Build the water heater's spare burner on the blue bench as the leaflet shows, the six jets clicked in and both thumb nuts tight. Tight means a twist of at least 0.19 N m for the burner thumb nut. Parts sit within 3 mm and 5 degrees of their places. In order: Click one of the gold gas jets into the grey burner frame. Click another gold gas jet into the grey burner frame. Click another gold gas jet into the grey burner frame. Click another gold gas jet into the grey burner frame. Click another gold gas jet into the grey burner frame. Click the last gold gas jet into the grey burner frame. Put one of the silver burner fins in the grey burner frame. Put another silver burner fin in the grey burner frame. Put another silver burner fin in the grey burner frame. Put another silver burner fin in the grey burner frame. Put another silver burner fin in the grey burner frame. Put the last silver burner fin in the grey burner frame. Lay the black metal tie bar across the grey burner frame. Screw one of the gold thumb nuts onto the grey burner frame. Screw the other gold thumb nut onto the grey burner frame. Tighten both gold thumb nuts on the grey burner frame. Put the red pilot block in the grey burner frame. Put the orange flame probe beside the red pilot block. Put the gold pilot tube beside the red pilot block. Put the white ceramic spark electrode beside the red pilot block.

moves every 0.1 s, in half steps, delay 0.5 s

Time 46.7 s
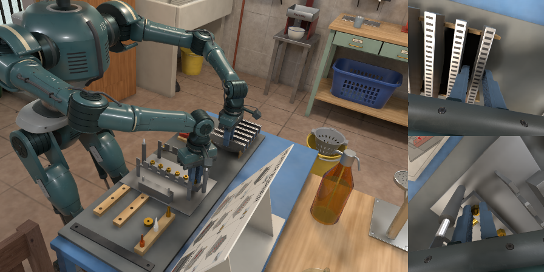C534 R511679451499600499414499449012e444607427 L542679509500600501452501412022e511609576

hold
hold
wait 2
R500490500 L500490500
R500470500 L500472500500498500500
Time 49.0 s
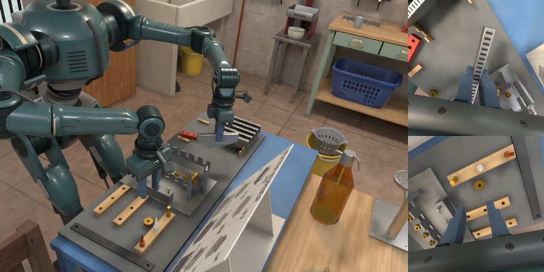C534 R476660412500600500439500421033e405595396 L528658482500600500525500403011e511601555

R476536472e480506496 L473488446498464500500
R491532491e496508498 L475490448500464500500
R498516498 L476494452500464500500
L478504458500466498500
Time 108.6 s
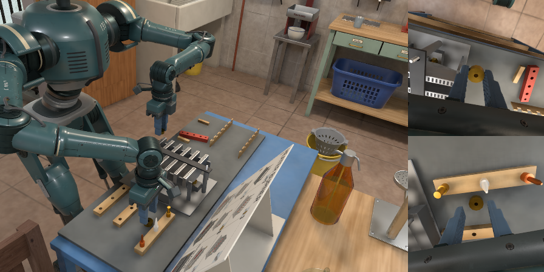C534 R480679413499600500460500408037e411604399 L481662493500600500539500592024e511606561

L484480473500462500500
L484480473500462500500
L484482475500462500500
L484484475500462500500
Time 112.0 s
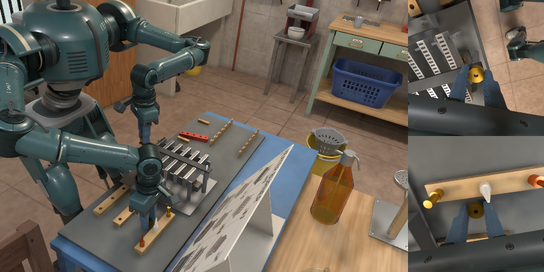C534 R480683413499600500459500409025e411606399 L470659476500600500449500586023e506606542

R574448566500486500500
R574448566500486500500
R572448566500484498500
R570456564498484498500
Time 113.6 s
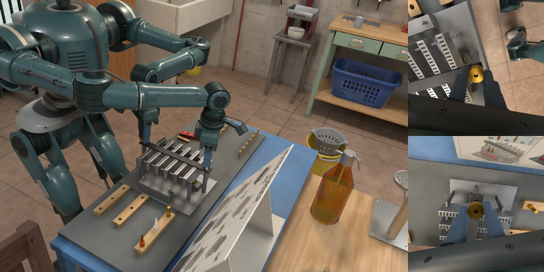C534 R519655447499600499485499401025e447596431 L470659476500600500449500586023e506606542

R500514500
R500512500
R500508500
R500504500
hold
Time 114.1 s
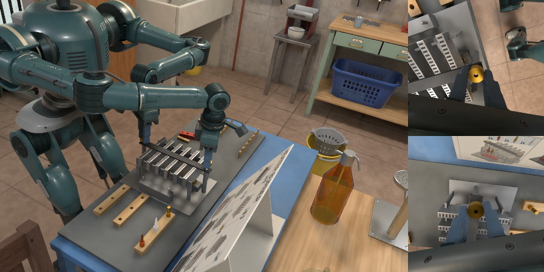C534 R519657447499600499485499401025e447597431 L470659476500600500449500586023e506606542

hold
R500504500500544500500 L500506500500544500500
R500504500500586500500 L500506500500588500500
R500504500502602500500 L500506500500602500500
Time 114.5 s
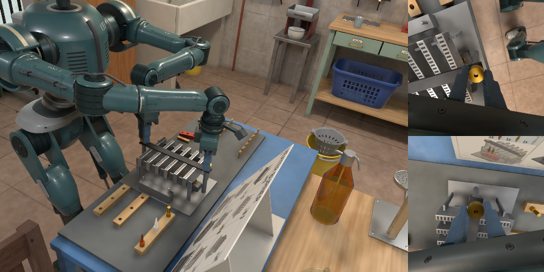C534 R519659447499600499485499401025e447598431 L470659476500600500449500586023e506606542

R500504500502606500500 L500506500500604500500
R500504500500606500500 L500506500502606500500
R500504500500606500500 L500506500502606500500
R500504500500606500500 L500506500500606500500
R500504500500606500500 L500506500500606500500
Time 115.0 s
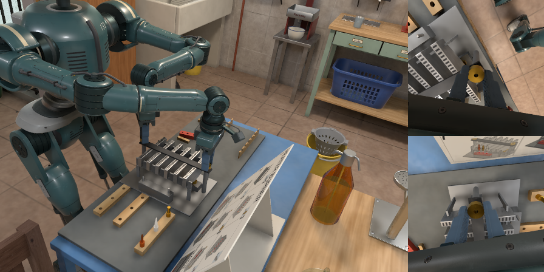C534 R519659447499600499447499415025e447598431 L470659476500600500488500599023e506605542

R500504500502606500500 L500506500500606500500
R500504500502606500500 L500506500500606500500
R500504500500604500500 L500506502500604500500
R500504500500606500500e502492502 L500506502500606500500
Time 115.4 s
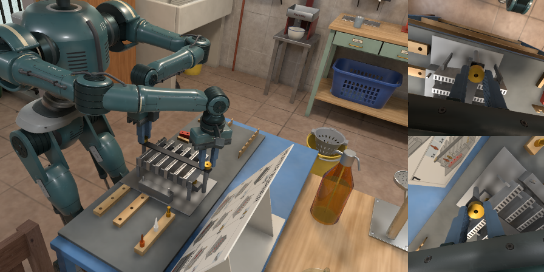C534 R519659447500600499402499478025e447598431 L470659476500600500562500579023e507604542

R500504500500606500500 L502506502502606498500
R500504500500606500500 L502506502502606498500
R500504500500604500500 L502506502500604500500
R500504500500604500500 L502506502500604500500
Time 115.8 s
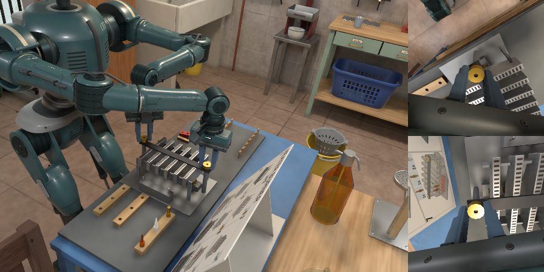C534 R519659447500600500415500553025e447597431 L470659476500600500599500512023e507603542

R498504500502604500500 L502506500502606498500
R498504500502604500500 L502506500502606498500
R498504500502604502500 L502506500500606500500
R500504500500604502500 L502506500500606500500
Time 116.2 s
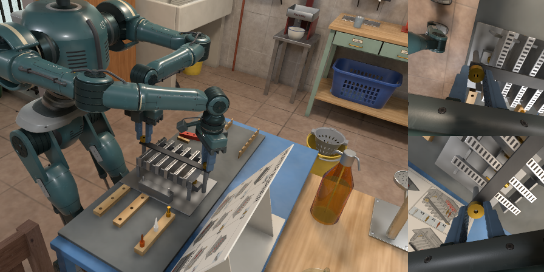C534 R519659447500600499479501598025e447596432 L470659476500600500579500438023e507602542

R500504500500604502500 L502506500500604498500
R500504500502604500500 L502506500500604498500
R500504500502604500500 L502506500502606500500
R500504500500604500500e502490504 L502506500502606500500
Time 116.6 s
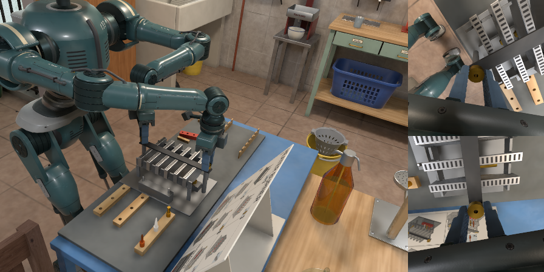C534 R519659447500600499562500579025e447596431 L470659476500600500502500400023e507601541

R500504500500606500500 L502506500500606500500
R500504500502606500500 L502506500500606500500
R500504500502604500500 L502506498500604498500
R500504500500596500500 L502506498500598498500
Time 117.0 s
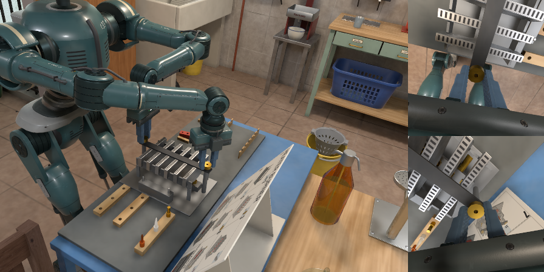C534 R519659447500600499598500522025e447595432 L470659476500600500438500421023e507600541

R500504500500560502500 L502506498500562500500
L502506498500522500500
R500504500500504500500
hold
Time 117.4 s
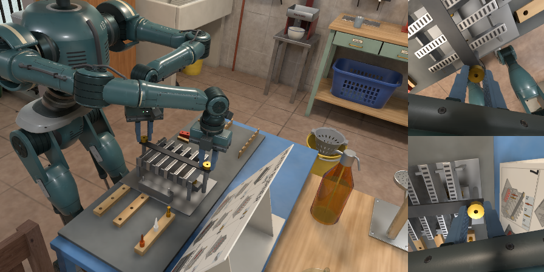C534 R519659447500600500584500446025e447593432 L470659476500600500401500488023e507600542

hold
R500504500500498500510 L502506498500500498510
R500504500500498500506 L502506498500500498508
hold
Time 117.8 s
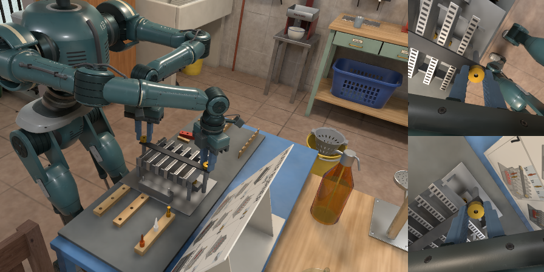C534 R519659447500600499559500419025e447593432 L470659476500600500403500525023e507599542

hold
R500498502500492500500 L498500502500494500500
R500500500500456500500 L500500500500458500500
R500500500500418500500 L500500500500418500500
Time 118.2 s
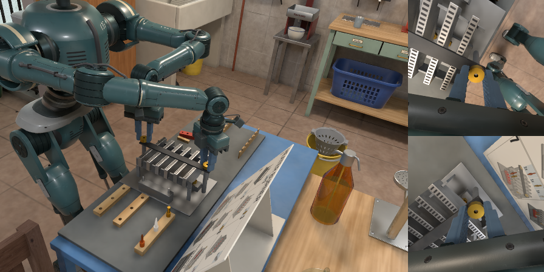C534 R519660447500600499559500419033e447593432 L470660476500600500403500525030e507600541

R500500500500398500500 L500500500500398500500
R500500500500396500500 L500500500500396502500
R500500500500398500500 L500500500498396502500
R500502500498398500500 L500500500498396500500
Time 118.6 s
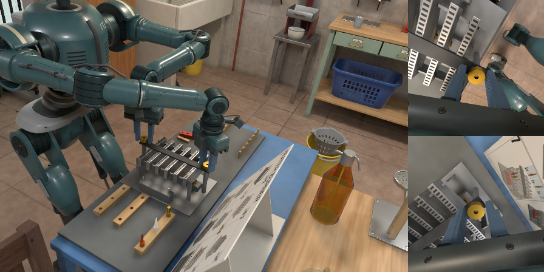C534 R519659447500600499564500423031e447593432 L470660476501600500402501520031e507600541

R500502500498396500500 L500500500500396500500e500498500
R500500500500394500500 L500500500500396500500
R500500500500396500500 L500500500500396500500
R500500500500396500500 L498500500500396500500
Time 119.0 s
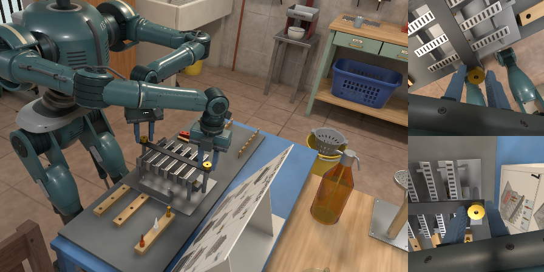C534 R519659447500600500599500487031e447594432 L470660476500600500415500447031e507601542

R500500500500396500500 L500500500500396500500
R500500500500396500500 L500500500500396500500
R500500500500396500500 L500500500498396500500
R500500500500396500500 L500500500498396500500
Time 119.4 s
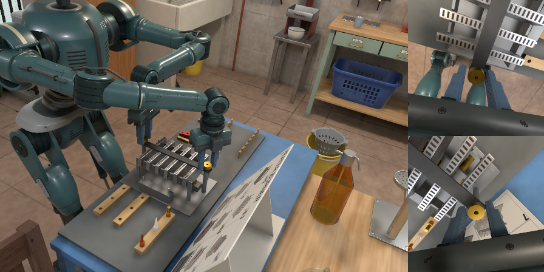C534 R519659447500600500579501561031e447595432 L470660476500600500477500403031e507601541

R500500500500396500500 L500502500500396500500
R500500500500396498500 L500502500500396500500e500496498
R502500500500396498500 L500500500500396500500
R500500498498394500500 L500498500500396500500
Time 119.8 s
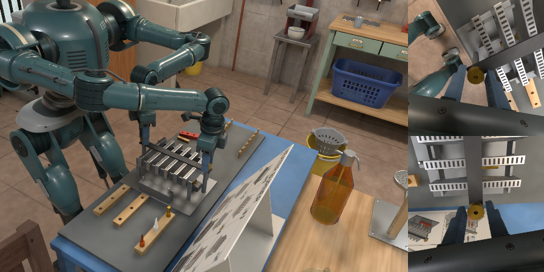C534 R519659447499600500513500599031e447596432 L470660476500600500553500415031e507602541

R500500500498396500500 L500498500500396500500
R500502500500396500500 L500502500500394500500
R500500500500396500500 L500502500500396500500
R500500500500396500500 L500500500498398500500
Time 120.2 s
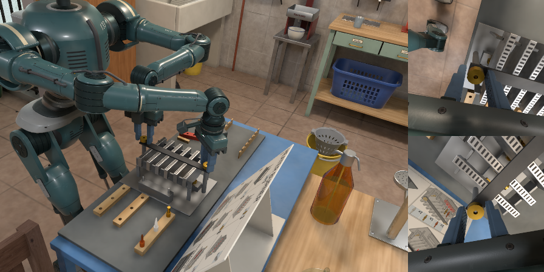C534 R519660447500600500439500579031e447597431 L470660476500600500597500477031e507602541

R500500500500398500500 L500500500498398500500
R500500500500398500500 L500500500500396500500
R500500500498396500500 L500500500500394500500
R500500500498402500500 L500500500500394500500
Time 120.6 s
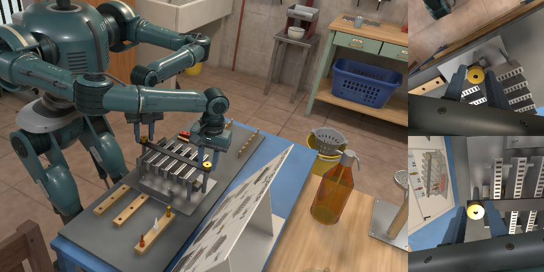C534 R519660447500600499401500513031e447598431 L470660476500600501585499553031e506603541

R500500500500440500500 L500500500500398500500
R500500500500478500500 L500500500500404500500
L500500500500440500500
L500500500500478500500
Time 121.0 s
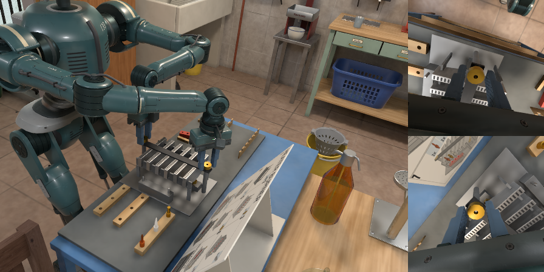C534 R519659447500600500421500439031e447598431 L470660476500600500523500597031e506605542

hold
R500500500500500500469 L500500500500500500469
hold
hold
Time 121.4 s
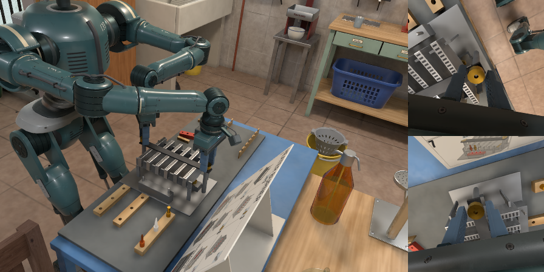C534 R519659447500600499448499414031e447599431 L470660476501600500453500588031e506606542

hold
R500500500500508500500 L500500500500508500500
R500500500500544500500 L500500500500544500500
R500500500500582500500 L500500500500584500500
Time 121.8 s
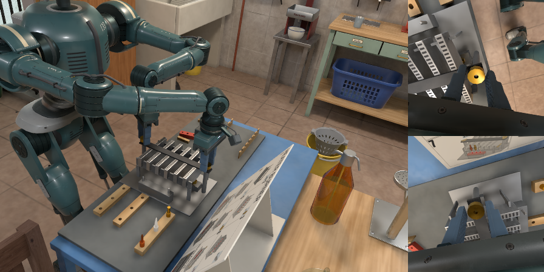C534 R519659447500600499448499415024e447599431 L470660476501600500449500586024e506606542

R500500500502600500500e500492502 L500500500500602500500e500494500
R500500500502604500500 L500500500500602500500
R500500500500606500500 L500500500500602500500
R500500500500604500500 L500500500502604500500
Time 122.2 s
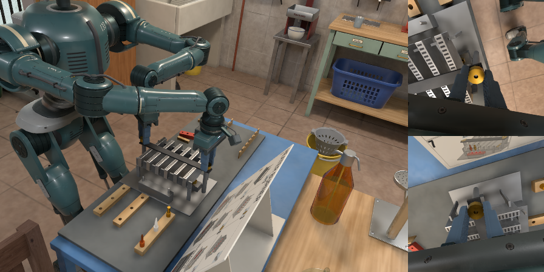C534 R519659447500600499443499418023e447599431 L470660476500600500455500589023e506606542

R500500500502604500500 L500500500502606500500
R500500500502604500500 L500500500500604500500
R500500500500606500500 L500500500500604500500
R500500500500606500500 L500500500500604498500
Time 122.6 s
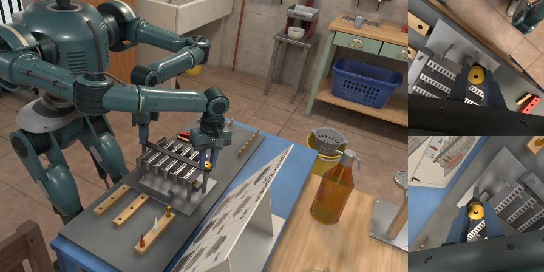C534 R519659447500600499402499479023e447597431 L470660476500600500527500596023e506605542

R500500500500604500500 L500500500500602498500
R500500500500606500500 L502500500502604500500
R500500500502606500500 L502500500502606500500
R500500500502604500500 L502500500500604498500
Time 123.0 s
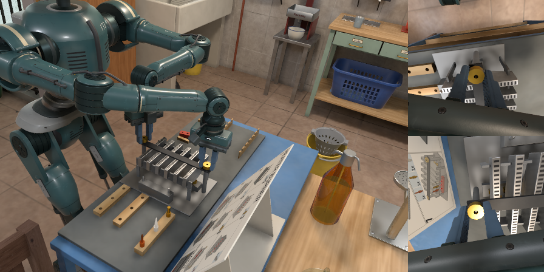C534 R519660447499600499422500563023e447597432 L470660476500600500592500539023e507603542

R500500500500604500500 L502500500500604498500
R500500500500604500500 L502500500500604500500
R500500500500606500500 L502500500500604500500
R500500500500606500500e500490502 L502500500500604498500
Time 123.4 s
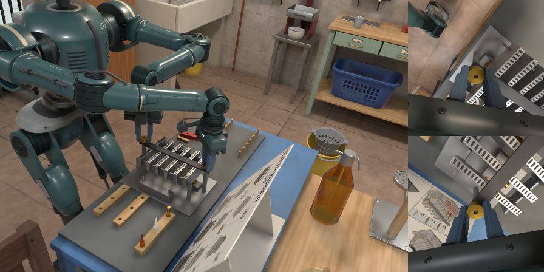C534 R519660447499600499480501598023e447597432 L470660476500600500596500473023e506602541

R500500500500604500500 L502500500500604498500
R500500500500604500500 L502500500500604500500
R500500500500604500500 L502500500500604500500
R500500500500606500500 L502500500500604498500
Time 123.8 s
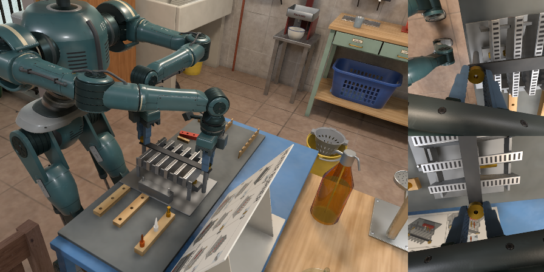C534 R519660447499600499556501583023e447596432 L470660476500600500548500413023e507602541

R500500500500604498500 L502500500500604498500
R500500500500604498500 L502500500500604500500
R500500500502606500500 L502500500500604500500
R500500500500598500500 L502500500500604498500
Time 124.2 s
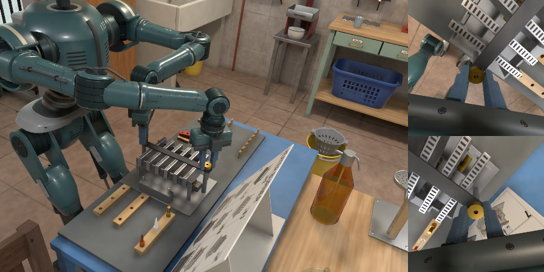C534 R519660447499600499598501519023e447595432 L470660476500600500472500404023e507601541

R500500500500560500500 L502500500500604498500
R500500500500522500500 L502500500500598500500
L502500500500562500500
L502500500500520498500
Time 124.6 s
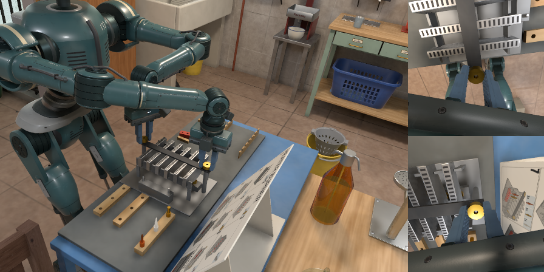C534 R519660447499600499582500443023e447594432 L470660476500600500413500451023e507600541

hold
hold
R500500500500500500510 L502500500500500498510
R500500500500500500508 L502500500500500498508
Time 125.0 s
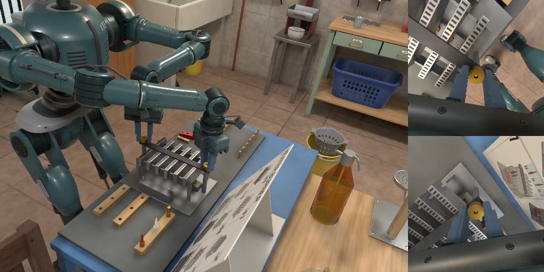C534 R519660447499600499556500417023e447594432 L470660476500600500402500522023e507600541

hold
hold
R500500500500476500500 L498500500500476500500
R500500500500434500500 L498500500500434500500
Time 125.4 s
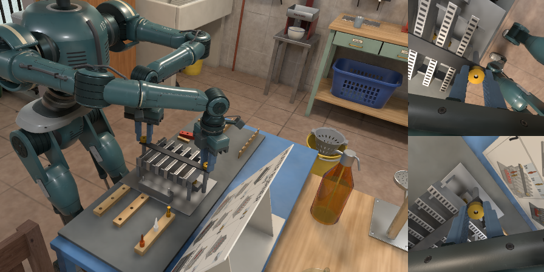C534 R519660447499600499556500417026e447594432 L470660476500600500403500526023e507600541

R500502500500406500500 L500500500500406500500
R500500500500398500500 L500500498498396500500
R500500500500396500500 L500500498498396500500
R500500500500394500500 L500500500500396502500e500498500
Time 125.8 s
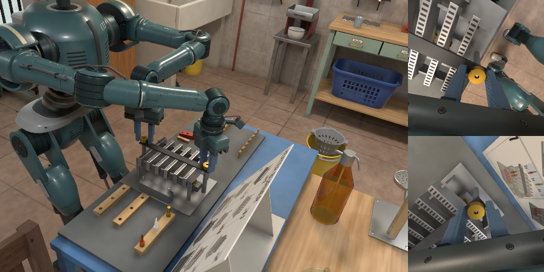C534 R519660447499600499562500421031e447594432 L470660476501600500402501519031e507600541

R500500500500396500500 L500500500500396502500
R500500500500398500500 L500500500500396500500
R500500500500396500500 L498500502500396500500
R500500500500396498500 L500500500500396500500
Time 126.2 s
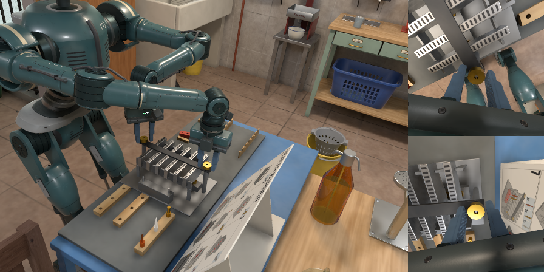C534 R519660447499600500599501484031e447595432 L470660476501600500415501448031e507601541

R500500500500396498500 L500500500498396500500
R500500500500396500500 L500500500498396500500
R500500500498396500500 L500500500500396500500
R500500500498396500500 L500500500500396500500
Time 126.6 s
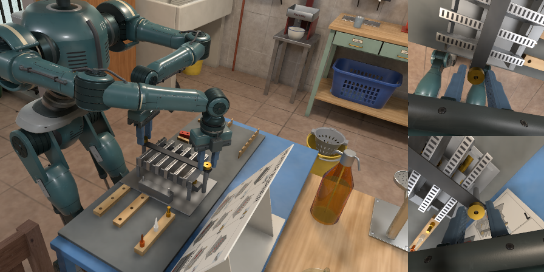C534 R519660447499600500581501558031e447596432 L470660476500600501477501403031e507601541

R500500500500396500500 L500500500500396500500
R500500500500396500500 L500500500500396500500
R500500500500396500500 L500500500500396500500
R500500500500396500500 L500500500500396500500
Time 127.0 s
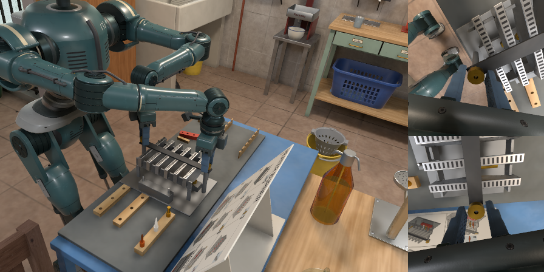C534 R519660447500600499516501599031e447596431 L470660476500600500553500415031e507602542

R500500500500396500500 L500500500500396500500
R500500500500396500500 L500500500500396500500
R500500500500396500500 L500500500500396500500
R500500500500396500500 L500500500500396500500
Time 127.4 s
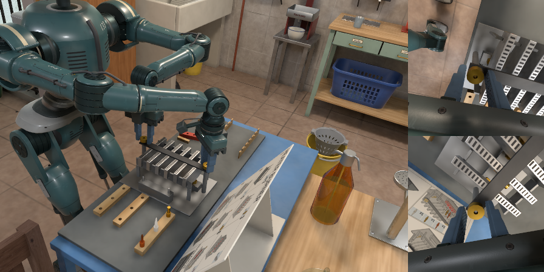C534 R519660447500600499442500581031e447597431 L470660476500600500597500477031e507603542

R500500500500396500500 L500500500500396500500e500500500
R500502500500396500500 L500500500500396500500
R500502500498396500500 L500500500500396500500
R500500500498396500500 L500502500500396500500
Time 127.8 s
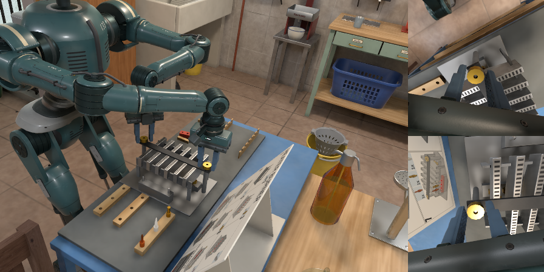C534 R519660447500600500401500516031e447598431 L470660476500600500585500553031e506604542

R500498500500396500500 L500500500500396500500
R500500500500394500500 L500500500500394500500
R500500500500420500500 L500500500500420500500
R500500500500462500500 L500500500500462500500
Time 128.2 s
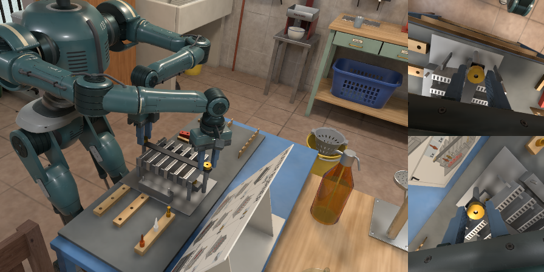C534 R519660447499600499419499442031e447598431 L470660476500600500523500597031e506605542

R500500500500490500500
hold
R500500500500500500469 L500500500500500500469
hold
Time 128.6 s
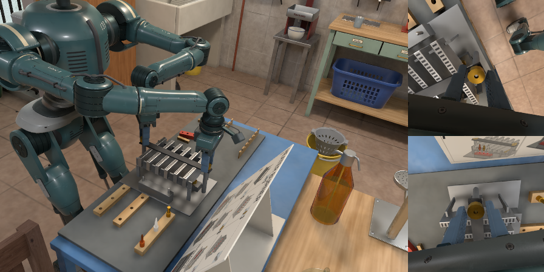C534 R519660447500600499477499403031e447599431 L470660476500600500453500588031e506607542

hold
hold
hold
hold
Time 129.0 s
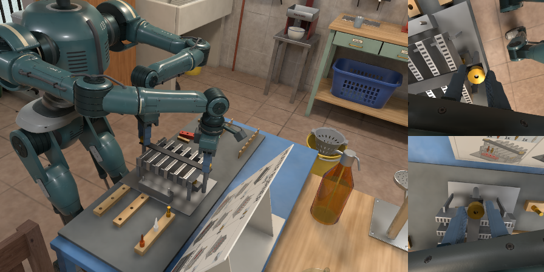C534 R519660447500600500482499402030e447599431 L470660476500600500449500586029e506607542

R500500500500524500500 L500500500500524498500
R500500500500566500500 L500500500500566498500
R500500500500594500500 L500500500500594500500
R500500500500604500500 L500500500500602500500
R500500500500604500500 L500500500500604500500
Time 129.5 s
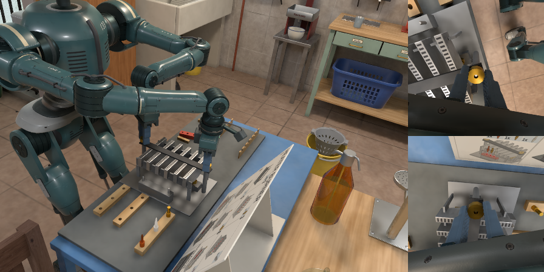C534 R519660447500600499482499402023e447599431 L470660476500600500449500586023e506607542

R500500500500604500500e502492500 L500500500500604500500
R500500500502604500500 L500500500500606500500
R500500500502604500500 L500500500500604500500
R500500500500604500500 L500500500500602500500
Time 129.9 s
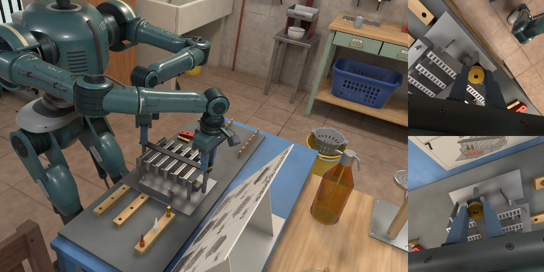C534 R519660447500600499428499430023e447599431 L470660476500600500508500600023e506605542

R500500500500604500500 L500500500500604498500
R500500500500606500500 L500500502500606498500
R500500500500604500500 L500500502500604500500
R500500500500604500500 L502500502502604500500
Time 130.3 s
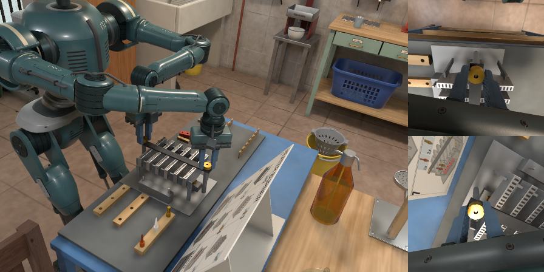C534 R519660447499600500400499501023e447598431 L470660476500600500576500565023e506604542

R500500500500604500500 L502500502502604498500
R498500500500604500500 L502500502502604498500
R498500500500604500500 L502500502500604498500
R498500500502604500500 L502500502500604498500
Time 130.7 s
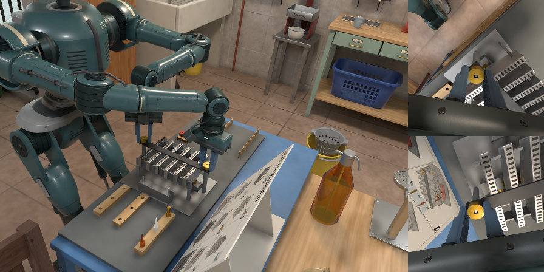C534 R519660447499600499430500572023e447597432 L470660476500600500600500492023e507603542

R498500500502604500500e498492498 L502500500500604498500
R498500500500604500500 L502500500502604498500
R498500500500604500500 L502500500500604498500
R500500500500606500500 L502500500500606498500
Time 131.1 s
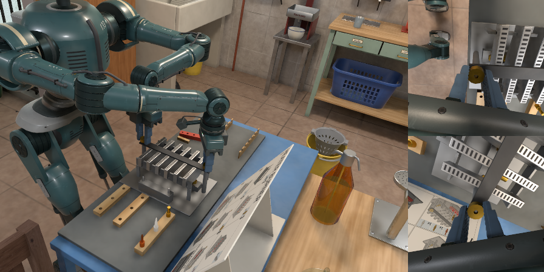C534 R519660447499600499501501600023e447597432 L470660476500600500565500424023e507602542

R500500500500604500500 L502500500500604500500
R500500500500604500500 L502500500500604500500
R500500500502604500500 L502500500500604498500
R500500502502604500500 L502500500500604498500
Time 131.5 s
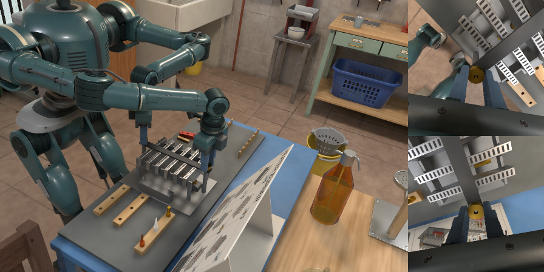C534 R519660447500600499572501570023e447596432 L470660476500600500492500400023e507601541

R500500502500604500500 L502500500500604500500
R500500502500604500500 L502500498500604500500
R500500500500604500500 L502500498500604498500
R500500500500582500500 L502500498500582498500
